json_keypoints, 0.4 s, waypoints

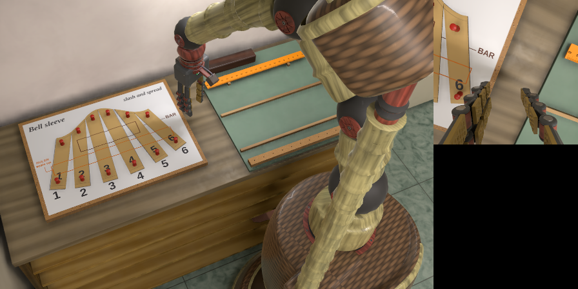R 580 26 101, 1 -1 -100, 13 -99 2, 46. Base. Camera -182 636 1291, 42 -39 -82, -66 -75 3
{"arm": {"points": [578.8, 28.0, 221.1, 575.6, 59.2, 100.6, 583.9, -6.7, 101.6]}, "base": [0.0, 0.0, 0.000]}

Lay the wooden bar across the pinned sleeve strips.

{"arm": {"points": [610.2, -65.7, 221.7, 595.8, -41.2, 100.1, 632.2, -99.9, 103.7]}, "base": [0.1, 0.1, 0.000]}
